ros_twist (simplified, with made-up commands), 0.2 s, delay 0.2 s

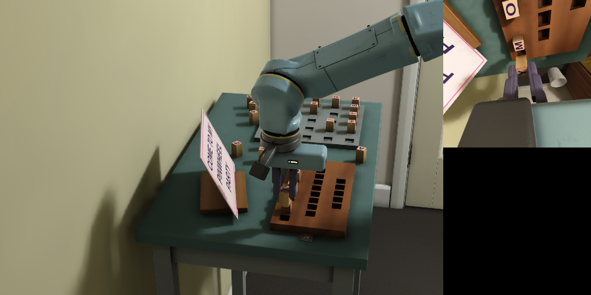R 582 308 898, 0 0 -100, -100 -1 0, 16. Camera 405 1307 1516, 24 -85 -47, -97 -25 -4

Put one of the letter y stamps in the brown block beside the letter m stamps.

twist: {linear: {x: 0.000, y: 0.000, z: 0.000}, angular: {x: 0.00, y: 0.00, z: 0.00}}
gripper: {position: 0.006}
